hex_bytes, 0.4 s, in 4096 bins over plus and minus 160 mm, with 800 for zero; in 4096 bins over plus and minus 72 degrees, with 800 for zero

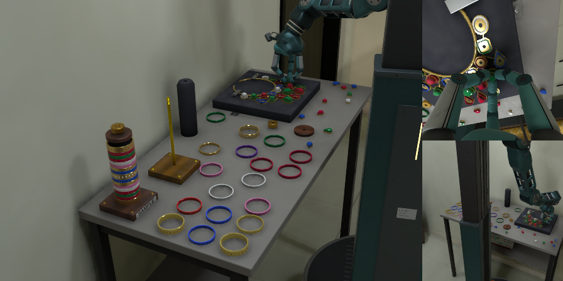R 223 687 1609, 0 100 0, 98 0 20, 11, tips 0 -14 152, 11 7 152, -12 7 152. Base. Camera 739, -2 49 87, 100 5 0

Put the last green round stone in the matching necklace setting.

80080482E800800800FFF8007E480B81E8088147E3808812800800800
